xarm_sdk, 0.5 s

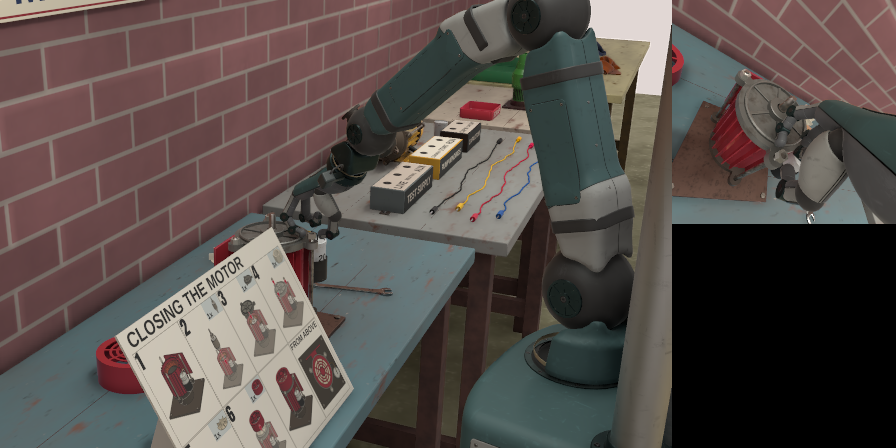R 557 -106 187, 0 -1 -100, 97 -23 0, 5, tips 7 33 106, 29 60 108, 7 45 77. Base. Camera -236 1032 720, 52 -79 -34, -83 -56 2
arm.set_servo_cartesian([556.7, -106.1, 187.3, 179.9, 0.3, 76.7])
arm.set_gripper_position(41)
arm.move_thumb(6.9, 32.6, 105.9)
arm.move_index(28.6, 59.6, 107.9)
arm.move_middle(6.8, 44.9, 77.1)
base.move(0.0, 0.0, 0.0)

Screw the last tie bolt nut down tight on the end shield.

arm.set_servo_cartesian([556.6, -106.2, 187.4, 179.9, 0.3, 76.7])
arm.set_gripper_position(0)
arm.move_thumb(14.0, 40.0, 104.2)
arm.move_index(23.4, 51.8, 105.4)
arm.move_middle(6.8, 44.8, 77.2)
base.move(0.1, 0.0, 0.0)
